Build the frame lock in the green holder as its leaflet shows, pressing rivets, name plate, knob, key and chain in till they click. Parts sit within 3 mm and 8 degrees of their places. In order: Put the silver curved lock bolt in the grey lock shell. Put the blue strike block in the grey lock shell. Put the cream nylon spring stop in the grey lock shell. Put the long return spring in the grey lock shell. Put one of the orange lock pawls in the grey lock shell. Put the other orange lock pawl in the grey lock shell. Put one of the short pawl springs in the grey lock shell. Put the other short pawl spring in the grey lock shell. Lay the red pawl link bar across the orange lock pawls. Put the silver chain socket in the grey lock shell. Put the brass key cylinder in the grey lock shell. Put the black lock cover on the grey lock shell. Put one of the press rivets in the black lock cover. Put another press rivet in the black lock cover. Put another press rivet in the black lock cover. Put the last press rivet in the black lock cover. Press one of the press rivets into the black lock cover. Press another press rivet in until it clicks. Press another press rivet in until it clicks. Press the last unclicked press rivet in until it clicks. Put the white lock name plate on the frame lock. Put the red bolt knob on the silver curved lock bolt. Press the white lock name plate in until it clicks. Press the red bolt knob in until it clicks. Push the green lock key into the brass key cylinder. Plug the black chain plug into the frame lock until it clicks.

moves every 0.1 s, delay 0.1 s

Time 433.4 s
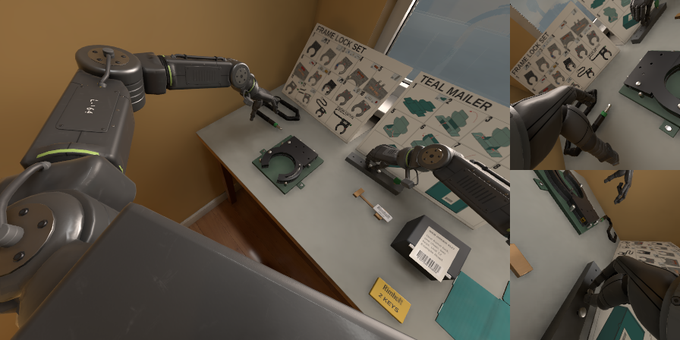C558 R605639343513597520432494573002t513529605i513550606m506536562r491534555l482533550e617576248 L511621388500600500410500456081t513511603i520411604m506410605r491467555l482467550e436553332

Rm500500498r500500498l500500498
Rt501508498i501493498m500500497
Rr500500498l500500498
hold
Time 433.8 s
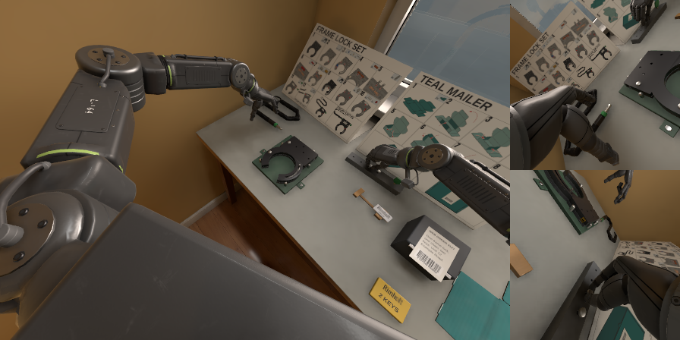C558 R605639343513597520432494573001t513529605i513548606m506536561r491534554l482533548e617576248 L511621388500600500410500456081t513511603i520411604m506410605r491467555l482467550e436553332

Rm500500498r500501498
hold
hold
hold
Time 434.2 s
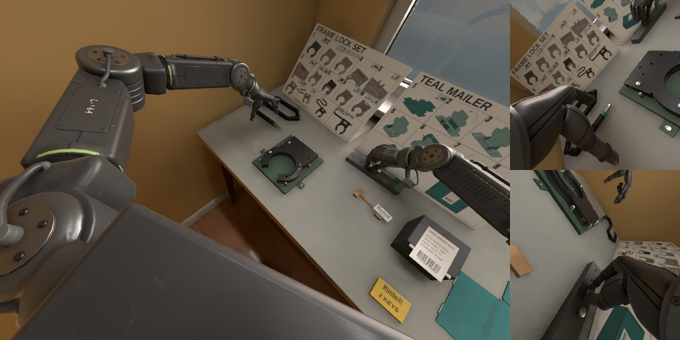C558 R606639343513597520432494573001t513529605i513549606m506536558r492534552l482533547e617576248 L511621388500600500410500456081t513511603i520411604m506410605r491467555l482467550e436553332

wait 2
R500494499
R499488499
R494479501e503487502
R486473504
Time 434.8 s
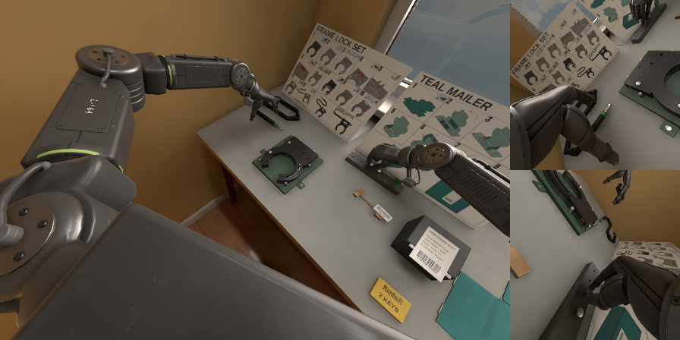C558 R605637343513597520432494573001t513529605i513549606m506536558r492535551l482533547e618575247 L511621388500600500410500456081t513511603i520411604m506410605r491467555l482467550e436553332

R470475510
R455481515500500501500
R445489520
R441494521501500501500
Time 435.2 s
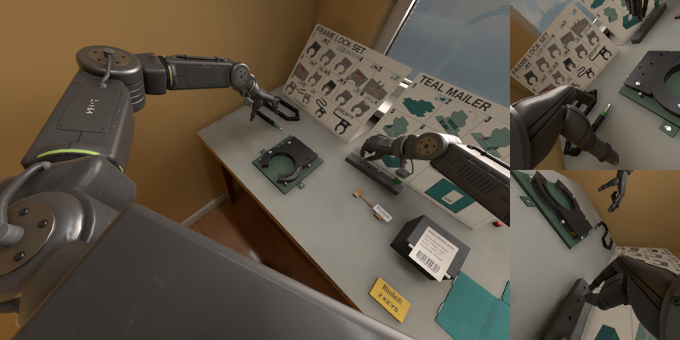C558 R595630347513597520432494573001t513529605i513549606m506536558r492535551l482533547e618571250 L510621388500600500410500456081t513511603i520411604m506410605r491467555l482467550e436553332

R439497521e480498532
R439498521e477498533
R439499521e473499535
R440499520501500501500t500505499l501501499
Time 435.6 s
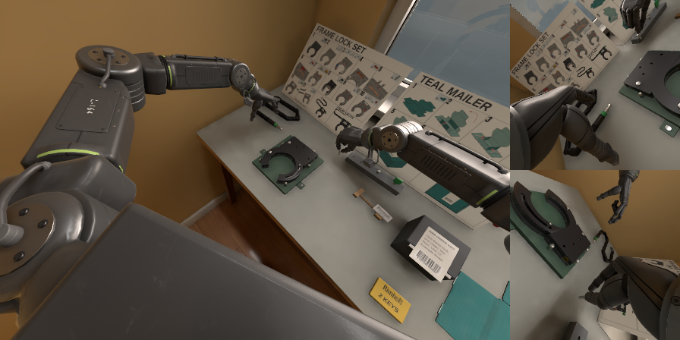C558 R575629354512597520432493573000t513533604i514544605m506536558r492535551l482533547e612570260 L511621388500600500410500456081t513511603i520411604m506410605r491467555l482467550e436553332

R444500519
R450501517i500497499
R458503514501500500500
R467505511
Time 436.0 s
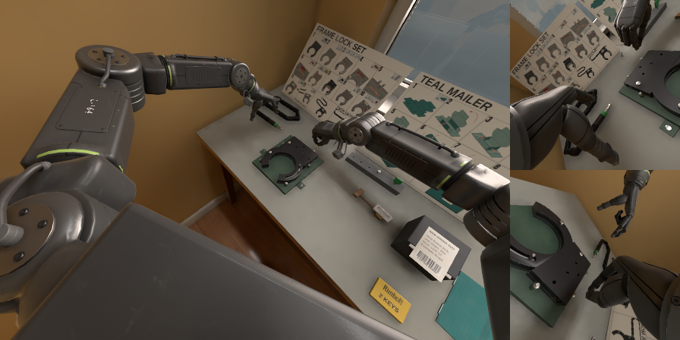C558 R557629361511597521432492573000t513534604i514544605m506536558r492535551l482534546e602571270 L511621388500600500410500456081t513511603i520411604m506410605r491467555l482467550e436553332

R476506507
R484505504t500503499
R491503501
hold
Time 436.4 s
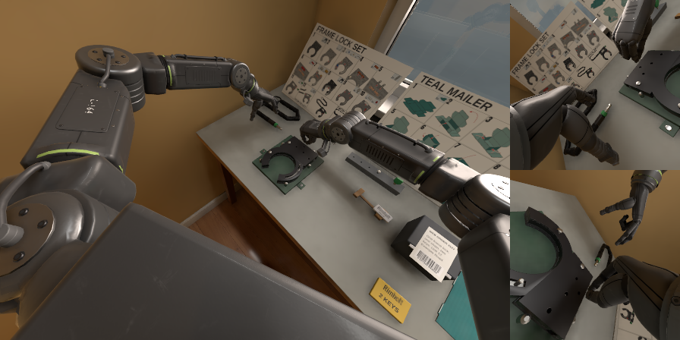C558 R549632364512597521432492573000t513534604i514544605m506536558r492535551l482534546e596573275 L511621388500600500410500456081t513511603i520411604m506410605r491467555l482467550e436553332

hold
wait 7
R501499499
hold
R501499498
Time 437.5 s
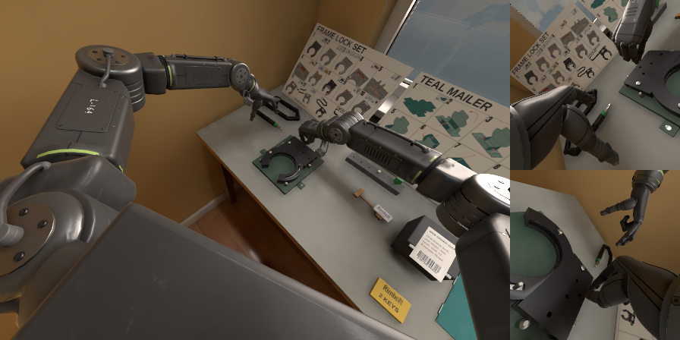C558 R548632364512597521432492573000t513534604i514544605m506536558r492535551l482534546e595573275 L511621388500600500410500456081t513511603i520411604m506410605r491467555l482467550e436553332

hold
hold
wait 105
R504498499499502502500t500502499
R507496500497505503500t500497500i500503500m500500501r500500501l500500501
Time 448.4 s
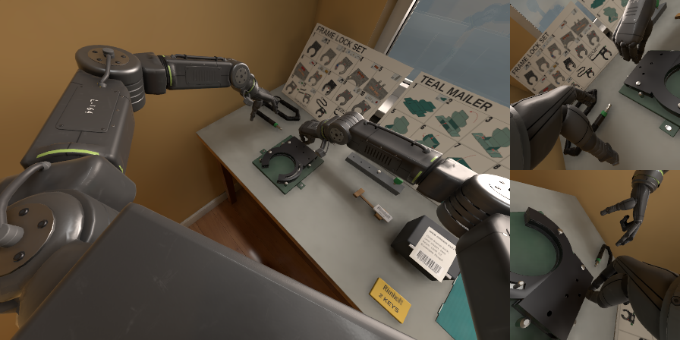C558 R548632364511597521432492573000t513534604i514544605m506536558r492535551l482534546e595573275 L511621388500600500410500456081t513511603i520411604m506410605r491467555l482467550e436553332

R512495502495509505500t500491500i499509500m499500504r500499503l500500502
R515494503494513507500t500489501i499512500r500499504
R519494503493515509500e501496501
R521495503492517511500i499506500m500500501l500500501
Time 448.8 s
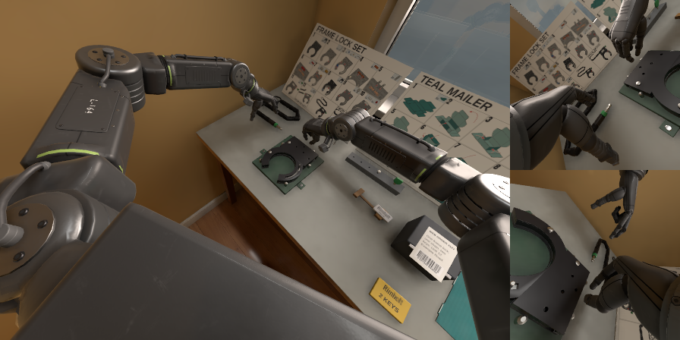C558 R552630365507599515441492580006t513526604i513553605m505536561r492534554l482534548e596573275 L511621388500600500410500456081t513511603i520411604m506410605r491467555l482467550e436553332

R523496504492517511500m500500501
R523498504493518512500t500499500
R523500504494518512500l500499501
R524501503494518513500
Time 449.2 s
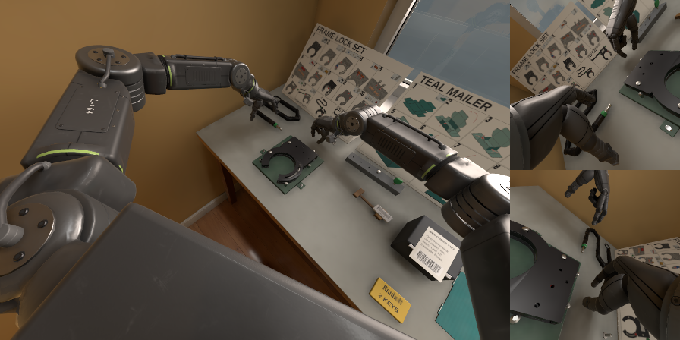C558 R559630367496600505459494591011t513523605i513556605m505536562r492534555l482534549e596572275 L511621388500600500410500456081t513511603i520411604m506410605r491467555l482467550e436553332

R524501503495517513500
R524501503496517513500
R524501503496518513500
R524501502497518513500
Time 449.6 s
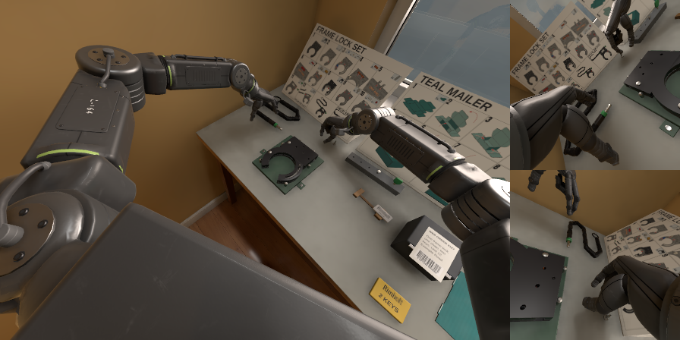C558 R567630368481598501480495598011t513522605i513556605m505536563r492534555l482533549e597574273 L511621388500600500410500456081t513511603i520411604m506410605r491467555l482467550e436553332

R524501502498518513500
R523501502499518514500
R523502502499518514500
R523502502500518514500
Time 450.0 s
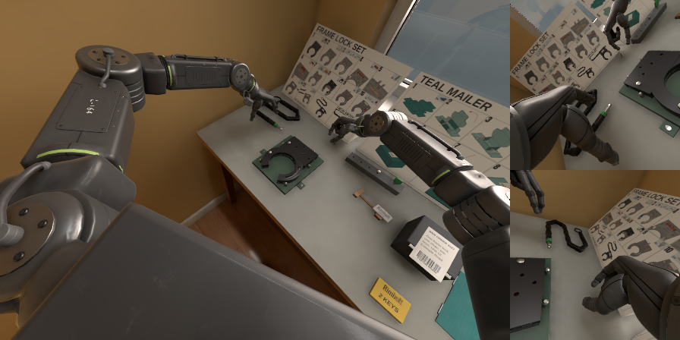C558 R574631369466594504501496600011t513522605i513556605m505536563r492534555l482533549e599576271 L511621388500600500410500456081t513511603i520411604m506410605r491467555l482467550e436553332

R522505501501518514500
R520508501502519514500
R518511500502519514500e502509494
R516514500503518513500
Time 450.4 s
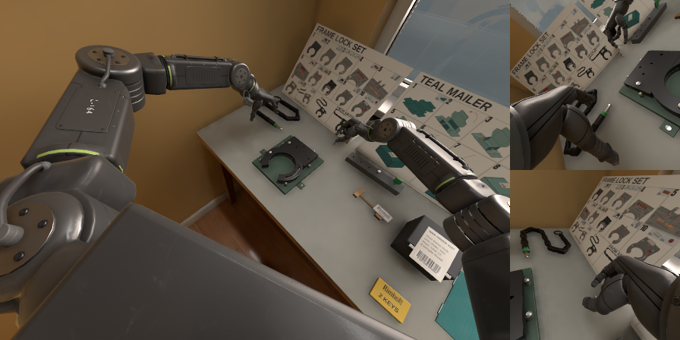C558 R581633371453587513523498597011t513522605i513556605m505536563r492534555l482533549e600579269 L511621388500600500410500456081t513511603i520411604m506410605r491467555l482467550e436553332

R514515499503517512500
R511515499504515511500
R509513498503513509500
R507510499503511508500
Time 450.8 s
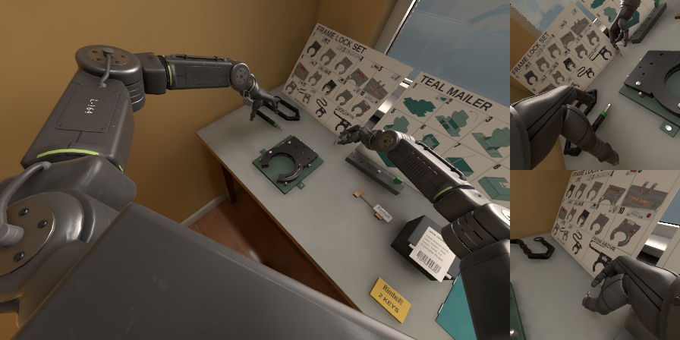C558 R585637371445579526541499591011t513522605i513556605m505536563r492534555l482533549e600582266 L511621388500600500410500456081t513511603i520411604m506410605r491467555l482467550e436553332

R505507499503508505500
R503504499502506504500
R501502498
hold
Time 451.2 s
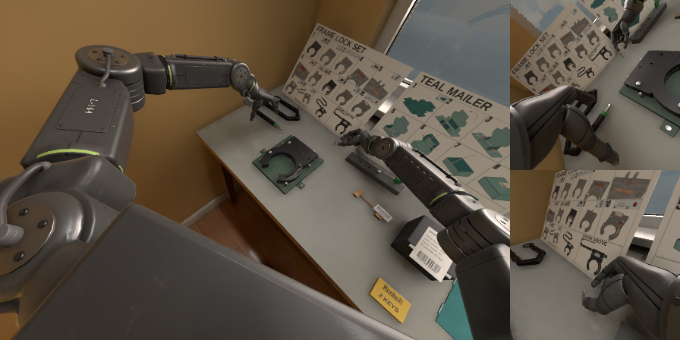C558 R587640372442575533550500587011t513522605i513556605m505536563r492534555l482533549e600585265 L511621388500600500410500456081t513511603i520411604m506410605r491467555l482467550e436553332

hold
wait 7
R498498498
hold
hold
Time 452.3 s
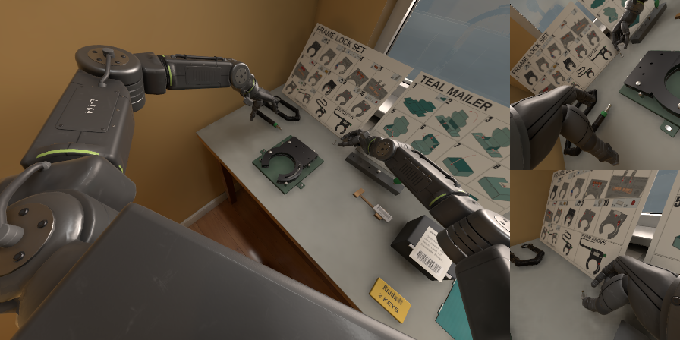C558 R587640372442574534550500586011t513522605i513556605m505536563r492534555l482533549e600585265 L511621388500600500410500456081t513511603i520411604m506410605r491467555l482467550e436553332

hold
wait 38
R497500502
R494502505
R491506507
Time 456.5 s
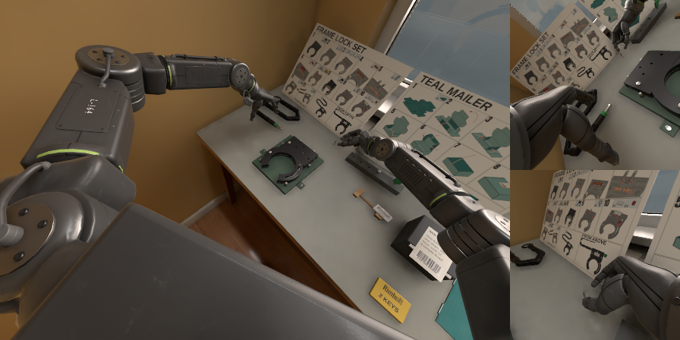C558 R587640372442574534550500586011t513522605i513556605m505536563r492534555l482533549e600585265 L511621388500600500410500456081t513511603i520411604m506410605r491467555l482467550e436553332

R492509507
R494510504
R497508502
hold
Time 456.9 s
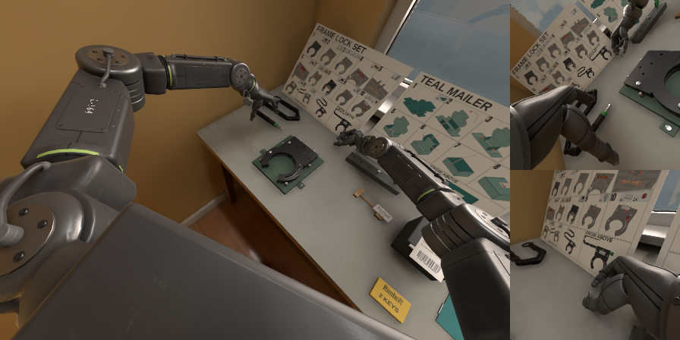C558 R584643375442574533550500587011t513522605i513556605m505536563r492534555l482533549e595587268 L511621388500600500410500456081t513511603i520411604m506410605r491467555l482467550e436553332

hold
hold
hold
hold
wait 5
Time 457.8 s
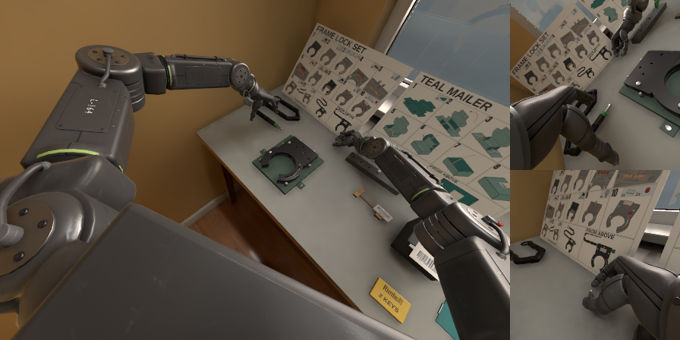C558 R584644375442574534550500586011t513522605i513556605m505536563r492534555l482533549e593588269 L511621388500600500410500456081t513511603i520411604m506410605r491467555l482467550e436553332

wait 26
Rt500503500i500499500
Rt500505500i500496500
Rt500505500
Rt499505500i500496500
Rt500505500i501496500
Rt500505500i501496500
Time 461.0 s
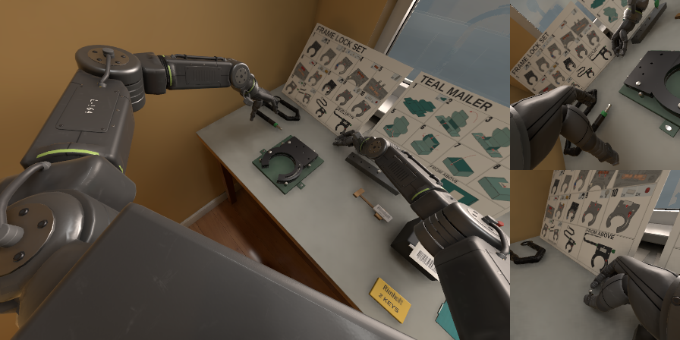C558 R584644375442574534550500586004t513527605i513553605m505536562r492534555l482533549e593588269 L511621388500600500410500456081t513511603i520411604m506410605r491467555l482467550e436553332

Rt500505500i500496500
Rt500505500i500496500
Rt500505500i500496500
Rt500502499i500499499
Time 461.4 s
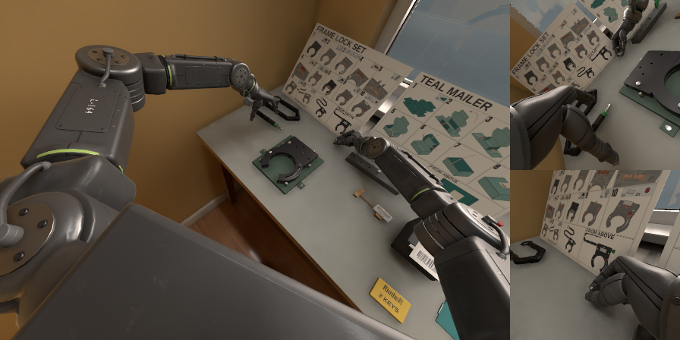C558 R584644375442574534550500586000t513533605i513549605m505536563r492534555l482533549e593588269 L511621388500600500410500456081t513511603i520411604m506410605r491467555l482467550e436553332

Rt500506497i501495498m500500499r500500499
Rt500508497i501494498m500500497r500500497l501500498
Ri501494498
Rm500500497
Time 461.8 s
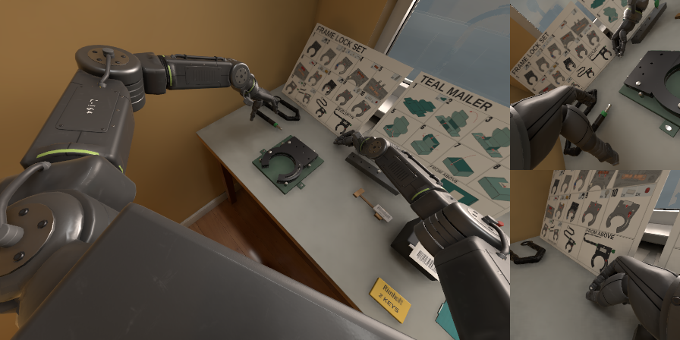C558 R584644375442574534550500586000t512534604i514548605m505537562r492534554l482533549e593588269 L511621388500600500410500456081t513511603i520411604m506410605r491467555l482467550e436553332

Rt501506498i501494498m500500497r500500498l500500498
Rr500500498
hold
Rt502506498m500500497r500501498l500501498
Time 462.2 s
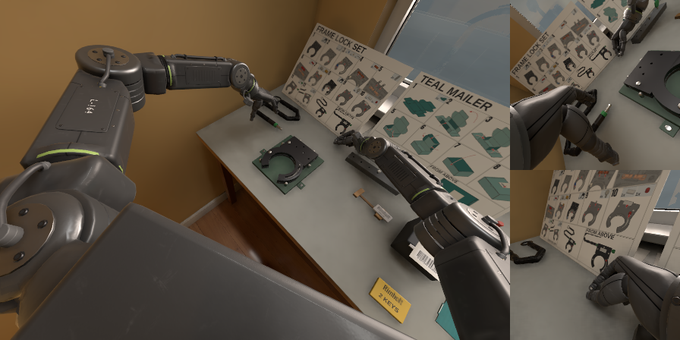C558 R584644375442574534550500586000t512534604i514547605m505537558r492534551l482533546e593588269 L511621388500600500410500456081t513511603i520411604m506410605r491467555l482467550e436553332

hold
hold
hold
hold
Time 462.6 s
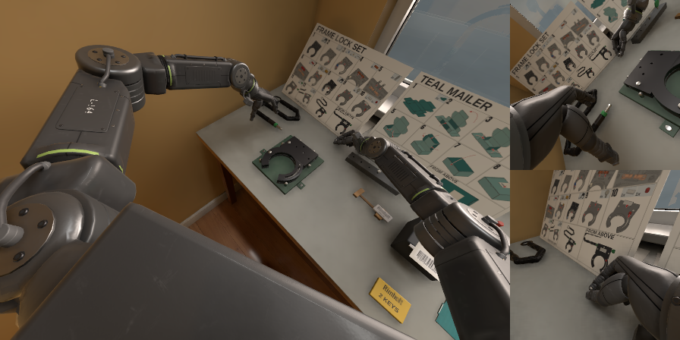C558 R584644375442574534550500586000t513534604i514547605m505537555r492534550l482534545e593588269 L511621388500600500410500456081t513511603i520411604m506410605r491467555l482467550e436553332

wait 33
R500493497500499500500
R499488497500498499500
R499484496499496496500
R497483494497493493500
R497483493495489490500
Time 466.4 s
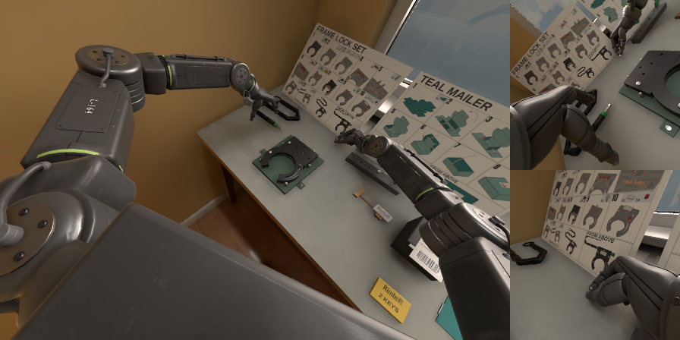C558 R584642375443575532549500587000t513534604i514547605m505537555r492534550l482534545e595586269 L511621388500600500410500456081t513511603i520411604m506410605r491467555l482467550e436553332

R496484491494486487500
R494485490494485485500
R494488488494484484500
R493491486494484484500
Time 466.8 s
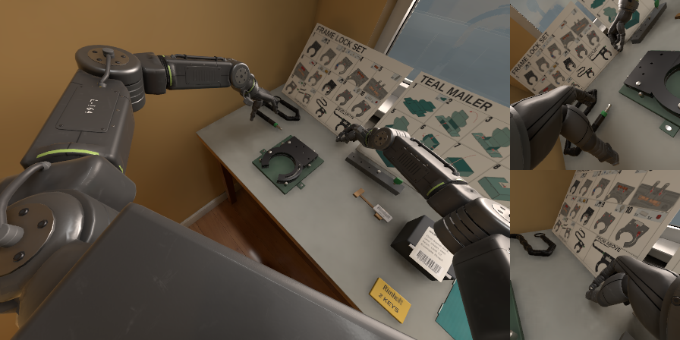C558 R583637373450584520536499593000t513534604i514547605m505537555r492534550l482534545e598581269 L511621388500600500410500456081t513511603i520411604m506410605r491467555l482467550e436553332

R493494485495484484500e506485502
R492497484496484484500
R492498483497484483500
R492498483498484483500
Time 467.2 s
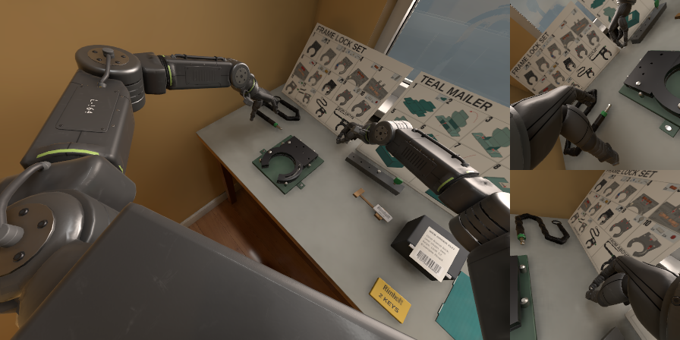C558 R582635368465593507518499598000t513534604i514547605m505537555r492534550l482534545e601576269 L511621388500600500410500456081t513511603i520411604m506410605r491467555l482467550e436553332

R492498483498484483500
R492498483499484483500
R492498483500484484500
R491499482501484484500
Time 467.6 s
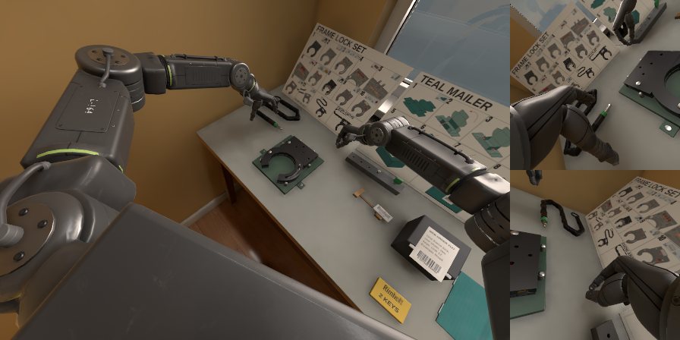C558 R580635362484599500500500600000t513534604i514547605m505537555r492534550l482534545e604573268 L511620388500600500410500456081t513511603i520411604m506410605r491467555l482467550e436553332

R492499482502484484500
R492499482502484483500
R492500482503484483500
R492499482504484484500
